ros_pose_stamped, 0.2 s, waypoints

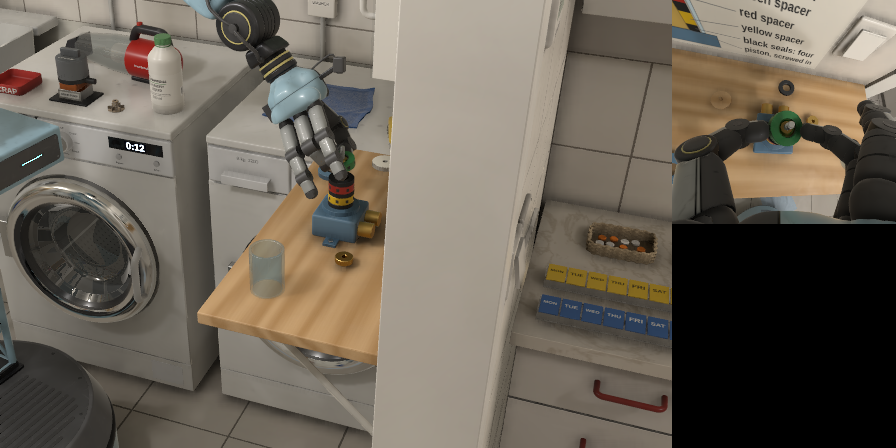R 835 232 1101, 67 -1 -75, 21 -96 19, 36, tips 0 -29 157, 30 102 173, 0 30 160, -30 101 173. Base. Camera 1459 -909 1799, -41 74 -53, 87 50 2
pose: {position: {x: 0.8349, y: 0.2324, z: 1.1005}, orientation: {x: 0.925, y: 0.131, z: 0.353, w: 0.053}}
gripper: {position: 0.0363}
thumb: {thumb_x: 0.0000, thumb_y: -0.0293, thumb_z: 0.1566}
index: {index_x: 0.0303, index_y: 0.1025, index_z: 0.1727}
middle: {middle_x: 0.0000, middle_y: 0.0303, middle_z: 0.1597}
ring: {ring_x: -0.0303, ring_y: 0.1007, ring_z: 0.1729}
base: {forward: 0.0000, left: 0.0000, turn_left: 0.000}

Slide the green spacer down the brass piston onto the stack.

pose: {position: {x: 0.8341, y: 0.2332, z: 1.0843}, orientation: {x: 0.927, y: 0.130, z: 0.348, w: 0.048}}
gripper: {position: 0.0217}
thumb: {thumb_x: 0.0000, thumb_y: -0.0248, thumb_z: 0.1558}
index: {index_x: 0.0303, index_y: 0.0953, index_z: 0.1762}
middle: {middle_x: 0.0000, middle_y: 0.0188, middle_z: 0.1562}
ring: {ring_x: -0.0303, ring_y: 0.0965, ring_z: 0.1750}
base: {forward: -0.0004, left: 0.0000, turn_left: 0.000}
